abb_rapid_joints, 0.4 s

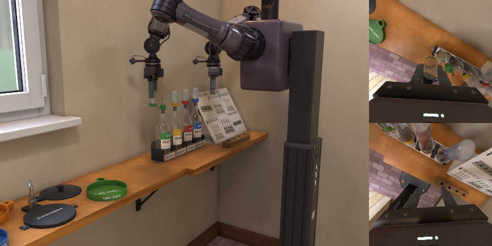R joints 127 32 -115 127 -68 22 151, 368 -98 301, 0 0 -100, 53 -85 0, 54. L joints 126 45 -124 106 -76 22 -11, 478 235 309, 0 0 -100, 38 -93 0, 35. Torso joints 800. Base. Camera -502 1476 496, 54 -82 -19, -84 -55 0
T_ROB_R: MoveAbsJ [126.7,31.6,-115.0,126.8,-67.9,21.7,150.6], vmax, fine, tool0;
T_ROB_R: g_MoveTo 53.7;
T_ROB_L: MoveAbsJ [126.4,44.6,-124.3,105.8,-76.0,21.7,-11.5], vmax, fine, tool0;
T_ROB_L: g_MoveTo 35.0;
Set_torso [799.9];
Set_base [0.0,0.0,0.0];

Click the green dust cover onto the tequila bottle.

T_ROB_R: MoveAbsJ [126.7,31.5,-115.0,126.7,-67.9,21.7,150.6], vmax, fine, tool0;
T_ROB_L: MoveAbsJ [134.6,32.3,-124.4,102.8,-74.3,33.6,-3.9], vmax, fine, tool0;
T_ROB_L: g_MoveTo 25.2;
Set_base [0.1,0.0,0.0];
